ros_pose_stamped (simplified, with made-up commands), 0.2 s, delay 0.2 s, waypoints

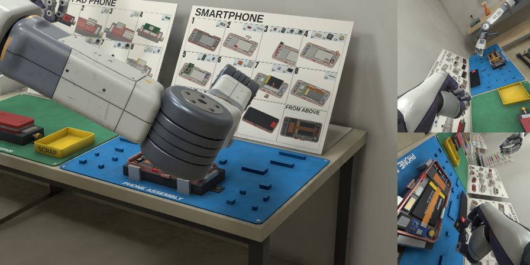R 544 -433 61, 53 -14 -84, 46 87 15, 5, tips 18 32 107, 18 60 108, 6 45 65, -10 41 58, -21 41 52. L 676 9 265, -5 -20 -98, -3 98 -20, 0, tips 14 -39 123, 21 -48 125, 4 -49 124, -12 -51 122, -28 -53 110. Base. Camera -652 -806 561, 88 31 -36, 32 -95 -1
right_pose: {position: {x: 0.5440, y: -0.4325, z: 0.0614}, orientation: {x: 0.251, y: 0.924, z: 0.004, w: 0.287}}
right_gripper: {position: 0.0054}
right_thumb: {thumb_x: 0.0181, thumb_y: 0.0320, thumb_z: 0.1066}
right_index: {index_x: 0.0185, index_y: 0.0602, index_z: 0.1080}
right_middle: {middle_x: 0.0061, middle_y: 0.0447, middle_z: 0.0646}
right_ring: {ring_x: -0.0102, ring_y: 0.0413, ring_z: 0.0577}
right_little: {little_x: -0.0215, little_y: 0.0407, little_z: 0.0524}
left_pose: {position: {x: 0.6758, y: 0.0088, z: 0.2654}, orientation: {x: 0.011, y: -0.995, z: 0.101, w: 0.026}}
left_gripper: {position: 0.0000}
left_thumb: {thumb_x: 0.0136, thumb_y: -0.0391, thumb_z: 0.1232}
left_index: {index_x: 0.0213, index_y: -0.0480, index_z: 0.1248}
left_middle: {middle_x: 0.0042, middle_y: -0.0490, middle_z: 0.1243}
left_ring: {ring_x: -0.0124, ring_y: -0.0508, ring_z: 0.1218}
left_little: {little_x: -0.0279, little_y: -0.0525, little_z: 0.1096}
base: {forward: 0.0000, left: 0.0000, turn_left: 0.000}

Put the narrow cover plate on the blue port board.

right_pose: {position: {x: 0.5285, y: -0.4308, z: 0.0616}, orientation: {x: 0.461, y: 0.863, z: 0.049, w: 0.200}}
right_gripper: {position: 0.0000}
right_thumb: {thumb_x: 0.0177, thumb_y: 0.0347, thumb_z: 0.1050}
right_index: {index_x: 0.0192, index_y: 0.0555, index_z: 0.1058}
right_ring: {ring_x: -0.0104, ring_y: 0.0415, ring_z: 0.0573}
right_little: {little_x: -0.0209, little_y: 0.0407, little_z: 0.0524}
left_pose: {position: {x: 0.6756, y: 0.0090, z: 0.2654}, orientation: {x: 0.011, y: -0.995, z: 0.100, w: 0.026}}
left_thumb: {thumb_x: 0.0141, thumb_y: -0.0424, thumb_z: 0.1223}
left_index: {index_x: 0.0221, index_y: -0.0502, index_z: 0.1248}
left_middle: {middle_x: 0.0042, middle_y: -0.0487, middle_z: 0.1242}
left_little: {little_x: -0.0278, little_y: -0.0525, little_z: 0.1096}
base: {forward: 0.0000, left: -0.0002, turn_left: 0.000}
